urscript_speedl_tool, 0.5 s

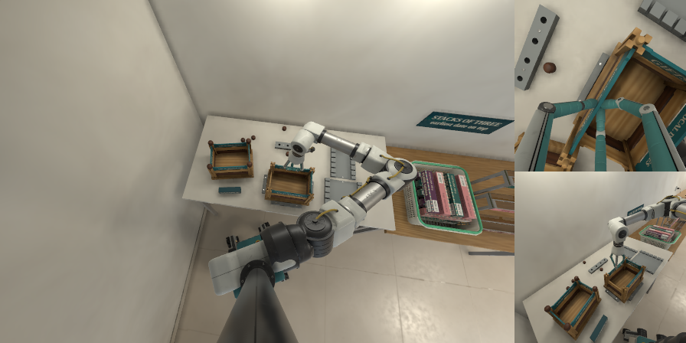R 189 1000 434, 1 100 3, -16 3 -99, 3, tips 0 -11 200, 6 3 199, -4 3 199. Base. Camera 1133, 0 92 38, 100 0 0

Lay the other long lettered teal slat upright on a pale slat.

speedl(in_tool([0.008, -0.006, -0.067, 0.00, 0.00, 0.00]), a=5)
rq_move(227)
set_thumb([0.000, -0.018, -0.002])
set_index([0.017, 0.011, 0.000])
set_middle([-0.024, 0.013, -0.002])
set_base([0.000, 0.000, 0.000])
